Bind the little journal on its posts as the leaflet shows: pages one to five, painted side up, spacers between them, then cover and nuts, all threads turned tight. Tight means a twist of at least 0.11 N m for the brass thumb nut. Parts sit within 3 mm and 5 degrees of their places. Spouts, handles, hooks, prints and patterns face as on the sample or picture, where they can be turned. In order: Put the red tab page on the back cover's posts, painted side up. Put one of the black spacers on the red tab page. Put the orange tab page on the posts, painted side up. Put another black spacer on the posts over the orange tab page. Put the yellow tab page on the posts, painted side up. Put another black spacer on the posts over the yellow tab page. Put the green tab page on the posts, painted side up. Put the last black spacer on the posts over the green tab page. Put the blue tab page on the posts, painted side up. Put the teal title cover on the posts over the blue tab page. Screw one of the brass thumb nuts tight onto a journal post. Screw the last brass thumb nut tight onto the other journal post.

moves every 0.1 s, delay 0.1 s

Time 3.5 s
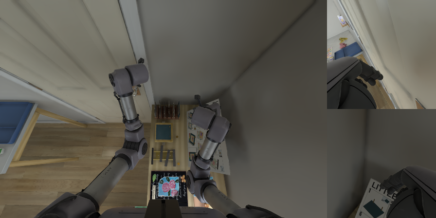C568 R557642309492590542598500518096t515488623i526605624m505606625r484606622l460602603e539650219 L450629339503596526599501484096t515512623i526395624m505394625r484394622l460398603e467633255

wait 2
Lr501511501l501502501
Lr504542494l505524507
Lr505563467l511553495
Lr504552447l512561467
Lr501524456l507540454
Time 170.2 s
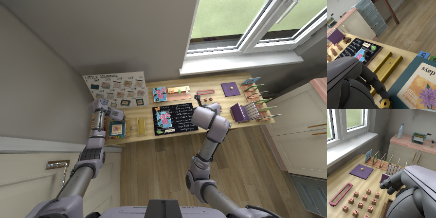C569 R560644308493590542599500517096t515488623i526605624m505606625r484606622l460602603e541651217 L419710307500600501404499529003t514466624i522440625m505456563r488457556l472460551e420641244

L502499499499535500500
L502500499498529500500
L501500499498521501500
L501499499499515501500
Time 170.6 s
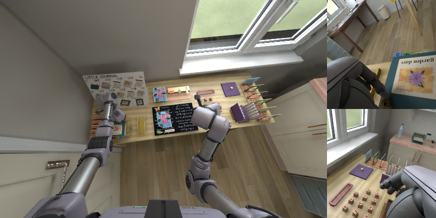C569 R560644308493590542599500517096t515488623i526605624m505606625r484606622l460602603e541651217 L419710306501600500431500573003t514466624i522441625m505456563r488457556l472460551e429635256

L501500499500508500500t503488496i499511496m500499499
L500500500500503500500t502493498i499506498
Lt502494499i499505499m500500501r500500501l500500501
hold
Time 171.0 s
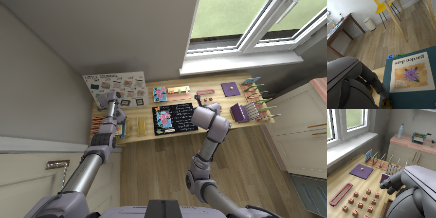C569 R560644308493590542599500517096t515488623i526605624m505606625r484606622l460602603e541651217 L420710306500600500443500582004t514466624i522440625m505455562r488457556l472460551e432634258

Lt501496499i499505499
Lt500498499i500502499m500500499
L500500500t500500499i500500499r500500499l500500499
Lt500501500m500499499
Li500499500
Lt500501500i500499500
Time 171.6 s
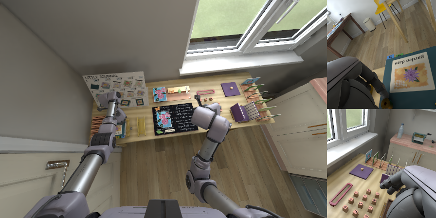C569 R560644308493590542599500517096t515488623i526605624m505606625r484606622l460602603e541651217 L420710306500600500443500582007t514468624i522438626m505454563r488457556l472460551e432634259

Lt500503500i500497500
Lt500504500i500496500
Li500497500m500501503r500501503l500501502
Lm500502507r500502506l500501504
L500500500500498500500t501501500m500502507r500503507l500501504
L500499502500492500500t501501500m500501507r500502506l500501505
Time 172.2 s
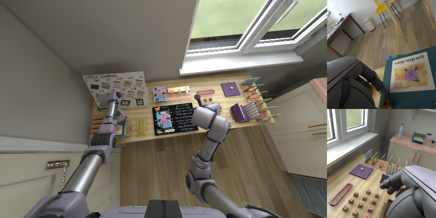C569 R560644308493590542599500517096t515488623i526605624m505606625r484606622l460602603e541651217 L420710306500600500443500582012t514472624i522434625m505456566r488458558l473461553e432634259

L500498503500485500500m500500505r500500505l500501504
L499498503500475500500l500501504
L499498501500466500500m500500502r500500502
L498499500500456500500
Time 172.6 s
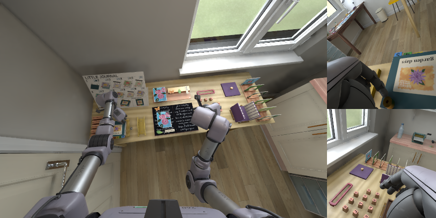C569 R560644308493590542599500517096t515488623i526605624m505606625r484606622l460602603e541651217 L420709307500600500426500567012t515473624i522434625m505457573r489460565l473462558e428635256

L498500500501450500500
L498500500501447499500
L499500500501446499500
L499500499501444499500
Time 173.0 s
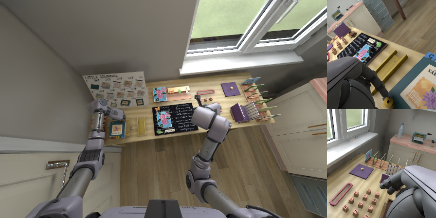C569 R560644308492590542598500517096t515488623i526605624m505606625r484606622l460602603e541651217 L419709308499600500400499503012t515473624i522434625m505457574r489460566l473462559e417642237

L499500499501445499500
L499500499501445500500
L499500499501446500500
L500500499501446500500
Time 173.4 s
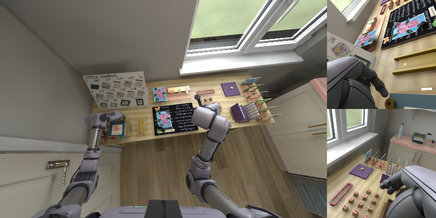C569 R560644308492590542599500517096t515488623i526605624m505606625r484606622l460602603e541651217 L418709307500600499430499428012t515473624i522434625m505457574r489460566l473462559e414647214

L500500498501445501500
L500500499501445501500
L500500499501445501500
L501500499501445502500
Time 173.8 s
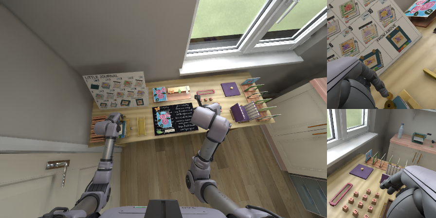C569 R560644308493590542599500517096t515488623i526605624m505606625r484606622l460602603e541651217 L418709307501600499504499400012t515473624i522434625m505457574r489460566l473462559e429652203

L502500498500445502500
L502500499500446502500
L501500500500446502500
L502499500500445501500
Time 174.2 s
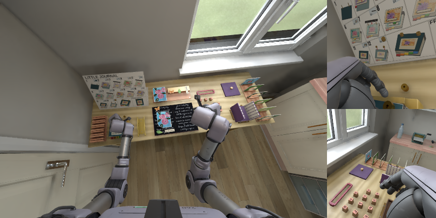C569 R560644308493590542599500517096t515488623i526605624m505606625r484606622l460602603e541651217 L418709306501600500575499434012t515473624i522434625m505457574r489460566l473462559e447654209

L502499500499445501500
L501499500499446501500
L502499500499445501500
L502500500499446500500
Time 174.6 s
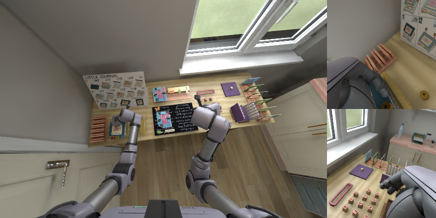C569 R560644308493590542599500517096t515488623i526605624m505606625r484606622l460602603e541651217 L419709306501600501599499511012t515473624i522434625m505457574r489460566l473462559e454651227

L502500501498447500500
L501500501498453500500
L501500501499460500500
L501500500499470500500
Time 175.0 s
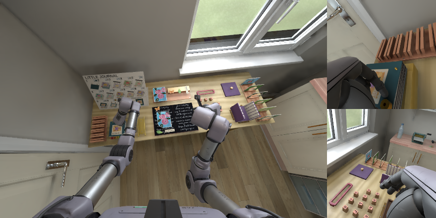C569 R560644308493590542599500517096t515488623i526605624m505606625r484606622l460602603e541651217 L420709306500600501559499581012t515473624i522434625m505457574r489460566l473462559e449641250

L500501500499479500500
L500502500499489499500
L500502500
hold
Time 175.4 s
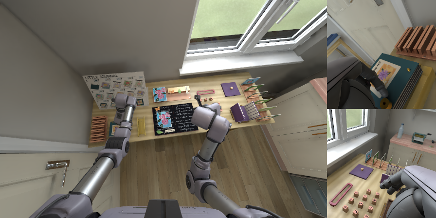C569 R560644308493590542599500517096t515488623i526605624m505606625r484606622l460602603e541651217 L420710306500600500536500593012t515473624i522434625m505457574r489460566l473462559e447638255

L500501500500500500500
hold
hold
L500500498
L501499497t500499500i500501500
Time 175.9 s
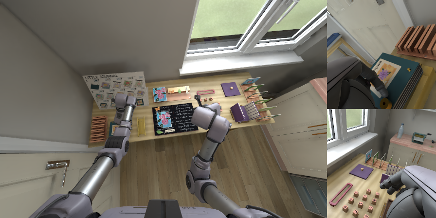C569 R560644308493590542599500517096t515488623i526605624m505606625r484606622l460602603e541651217 L420710306500600500535500594012t515473624i522434625m505457574r489460566l473462559e447638255

Lt500496500i500504500
hold
Lt500496500i500504500
Lt500496500i500504500
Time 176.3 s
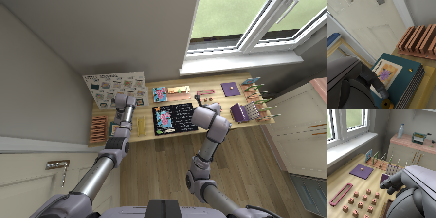C569 R560644308493590542599500517096t515488623i526605624m505606625r484606622l460602603e541651217 L420710305500600500535500593007t515469624i522438625m505457574r489460566l473462559e447638254

Lt500496500i500504500
Lt500501500
Lt500494498i499506498r500500499
Lt501487496i499512495m500500497r500500497l500500498
Lt502481494i499517493
L500500500500501500500m500500497r500500497l500500497
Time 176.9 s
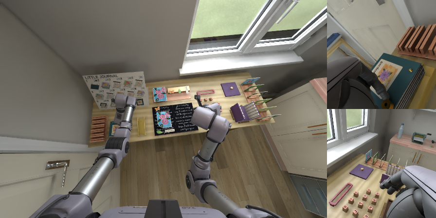C569 R560644308493590542599500517096t515488623i526605624m505606625r484606622l460602603e541651217 L420710305500600500535500593004t515468624i521441625m505457573r489460565l473462559e447638254

L499500500500506500500t504482494m500500497r500500497
L499500500500512500500m500500497l500500498
L500500499500518500500i499517493m500500497r500500497l500500498
L500500499500524500500m500500497r500499497l500500498
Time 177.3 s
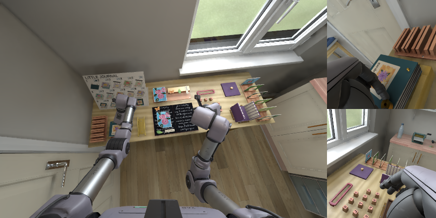C569 R560644308493590542599500517096t515488623i526605624m505606625r484606622l460602603e541651217 L420710305500600500544500590002t514466624i521441625m505457569r489460561l473462556e448639253

L500500499500531500500
L499500499501537500500m500500497r500499498l500499498
L499500499501540500500
L498500499500542501500m500499497r500499498l500499498
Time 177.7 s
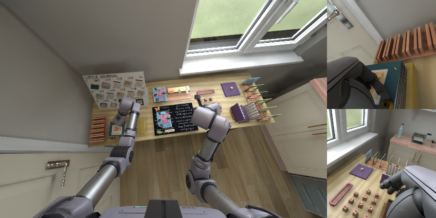C569 R560644308493590542599500517096t515488623i526605624m505606625r484606622l460602603e541651217 L419710305501600500578500562002t514466624i521442625m505457566r488459558l473462554e452645242

L498500500500543501500
L499501500501542500500
L499501500501542500500m500499499r500499499l500499499
L498500500501542500500
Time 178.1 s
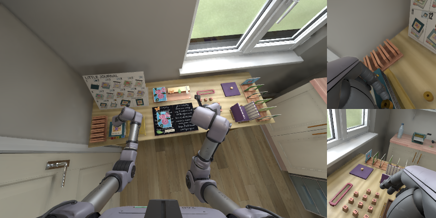C569 R560644308493590542599500517096t515488623i526605624m505606625r484606622l460602603e541651217 L419710305500600499600500503003t514466624i521442625m505456563r488458556l473461552e454651225

L498500501501541500500
L498500501500542500500
L499500501500542499500
L499500501501542499500
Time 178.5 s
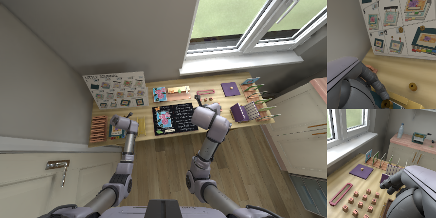C569 R560644308493590542599500517096t515488623i526605624m505606625r484606622l460602603e541651217 L418710305499600499583500444003t514466624i521442625m505455562r488457556l472460551e450654211

L499500501501542499500
L499500501500542499500
L499500502500543499500
L500500502500542499500
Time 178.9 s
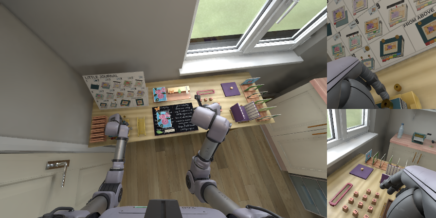C569 R560644308493590542599500517096t515488623i526605624m505606625r484606622l460602603e541651217 L418710306499600499534500406003t514466624i521441625m505455562r488457556l472460551e438654203

L500500502500542498500
L500500501500542498500
L500500501500542498500
L501500501500542499500
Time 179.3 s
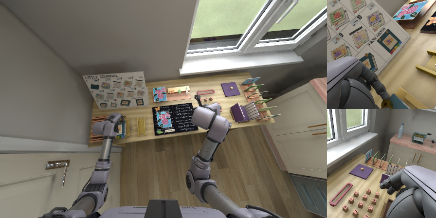C569 R560644308492590542599500517096t515488623i526605624m505606625r484606622l460602603e541651217 L418710306499600500471499404003t515466624i521441625m505455562r488457556l472460551e422651204

L501500501500542499500
L501500501499542498500
L501500501499542498500
L502500501499543499500
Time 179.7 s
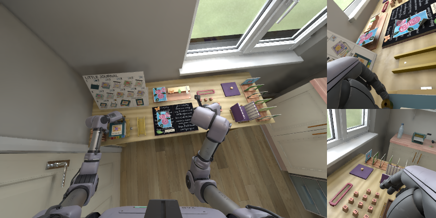C569 R560644308493590542599500517096t515488623i526605624m505606625r484606622l460602603e541651217 L418710306499600501421499439003t515467624i521441625m505455562r488457556l472460551e413647216

L502500501499542499500
L502500500499541499500
L502500500499542500500
L502500500499542500500
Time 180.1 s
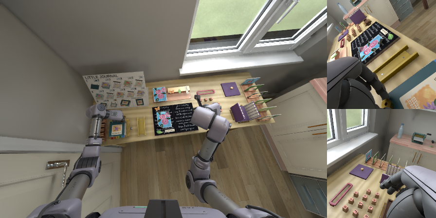C569 R560644308493590542599500517096t515488623i526605624m505606625r484606622l460602603e541651217 L419710307500600501400500498004t516467624i521441625m505455562r488457556l472460551e415643234

L502500500498542500500
L502499499498540500500
L502499499499534500500
L501500499499528500500
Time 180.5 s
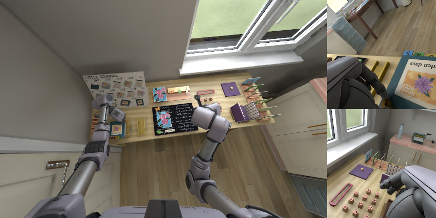C569 R560644308493590542599500517096t515488623i526605624m505606625r484606622l460602603e541651217 L419710306500600501417500556004t516467624i521441625m505455562r488457556l472460551e425637251

L501500499499522500500
L501500499499516501500
L500500499499508501500
L500500500500503500500
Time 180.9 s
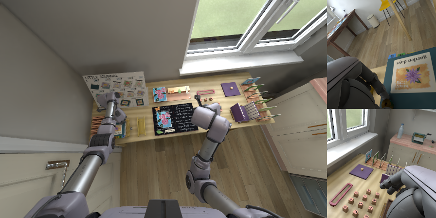C569 R560644308493590542599500517096t515488623i526605624m505606625r484606622l460602603e541651217 L420710306500600500440500580004t516467624i521441625m505455562r488457556l472460551e431634258

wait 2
Lt501486495i499513495
Lt500495499i500504499
Lt500501500i500499500
hold
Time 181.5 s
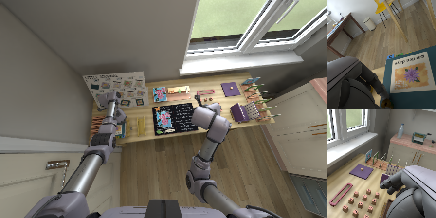C569 R560644308493590542599500517096t515488623i526605624m505606625r484606622l460602603e541651217 L420710306500600500442500582004t516467624i522441625m505455562r488457556l472460551e432634258

Lt500501500
Lt500501500i500499500
Lt500503500i500497500
Lt500505500i501495500m500501503r500501503l500501502
Lt499504500m500502507r500501505l500501504
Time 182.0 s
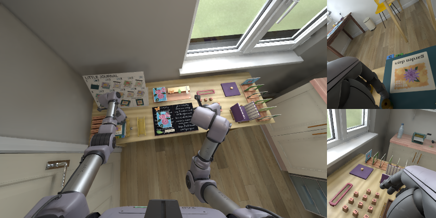C569 R560644308493590542599500517096t515488623i526605624m505606625r484606622l460602603e541651217 L420710306500600500443500582008t516470624i522438626m505455562r488457556l472460551e432634258

Lm500502508r500501505l500501504
L500499500500499500500m500501507r500501506l500501505
L500499500500493500500m500500505r500501505l500501504
L500498500500485500500r500501504l500501504
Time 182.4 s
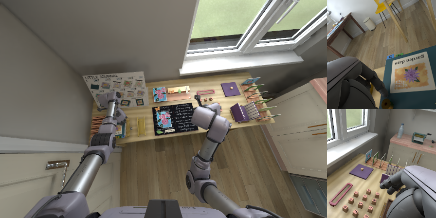C569 R560644308493590542599500517096t515488623i526605624m505606625r484606622l460602603e541651217 L420710306500600500442500582013t516473624i522434626m505457571r488459561l473462556e432634258

L499498500500476500500
L499498501500469500500m500500501r500500501
L498499501500459500500r500500501
L498500501500452500500
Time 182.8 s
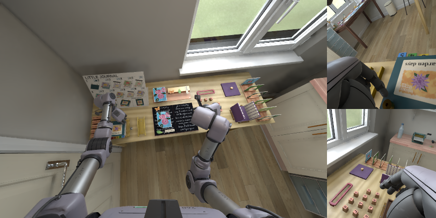C569 R560644308493590542599500517096t515488623i526605624m505606625r484606622l460602603e541651217 L420709306499600500419500558013t515473624i522434626m505457574r489460565l473463559e426637252

L498500500500449499500
L499500500501449499500
L499500499501449499500
L499500499501449499500
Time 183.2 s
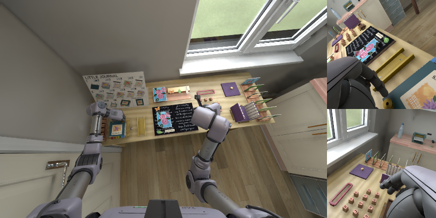C569 R560644308492590542598500517096t515488623i526605624m505606625r484606622l460602603e541651217 L419709307499600499401499489013t515473624i522434626m505457574r489460566l473463559e415644232

L499500499501449500500
L499500500501449500500
L499500499501449500500
L499500499501449501500
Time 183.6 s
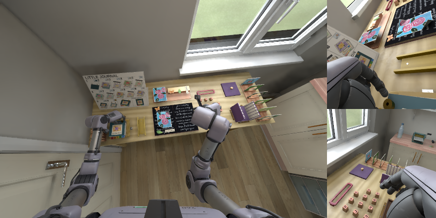C569 R560644308492590542599500517096t515488623i526605624m505606625r484606622l460602603e541651217 L418709306500600498436499423013t515473624i522434626m505457574r489460566l473463559e414648212

L500500499501449501500
L501500499501450501500
L500500499501449502500
L500501499500449502500
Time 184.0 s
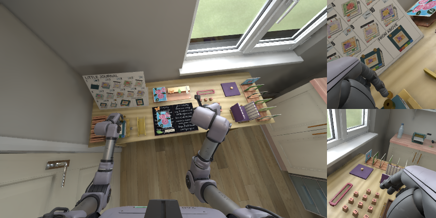C569 R560644308493590542599500517096t515488623i526605624m505606625r484606622l460602603e541651217 L418709306501600499506499400013t515473624i522434626m505457574r489460566l473463559e430652202

L501500499500448501500
L501500499500449502500
L502500499500449502500
L502500500500451501500
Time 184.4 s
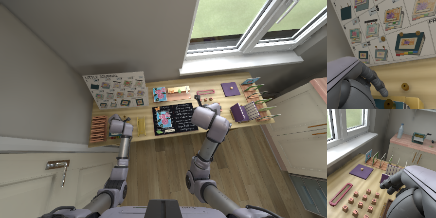C569 R560644308493590542599500517096t515488623i526605624m505606625r484606622l460602603e541651217 L418709305501600500574499433013t515473624i522434626m505457574r489460566l473463559e447654208

L501501500500456501500
L501501500499463501500
L502501500499472501500
L501501500499480501500
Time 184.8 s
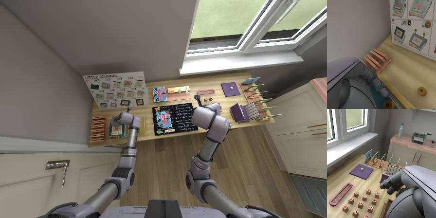C569 R560644308493590542599500517096t515488623i526605624m505606625r484606622l460602603e541651217 L418709305501600501600499491013t515473624i522434626m505457574r489460566l473463559e453652221

L501501500499490501500
hold
hold
hold
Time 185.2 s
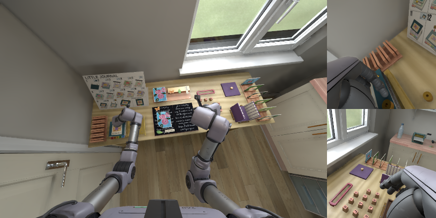C569 R560644308493590542599500517096t515488623i526605624m505606625r484606622l460602603e541651217 L419710305499600500600501509013t515473624i522434626m505457574r489460566l473463559e454651227

Lt500496500i500503500
L500501500500500499500t500495500i500505500
Lt500495500
Lt500496500i500505500
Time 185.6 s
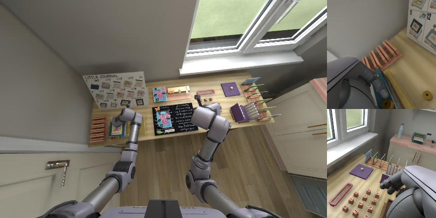C569 R560644308493590542599500517096t515488623i526605624m505606625r484606622l460602603e541651217 L419710305500600500600500509008t515470624i522437626m505457574r489460566l473463559e454651227

Lt500496500i500505500
Lt500501500i500505500
Lt500496499i500504499
Lt501488496i499510496m500500498r500500498l500500498
Lt502480494i499515493m500500497r500500497
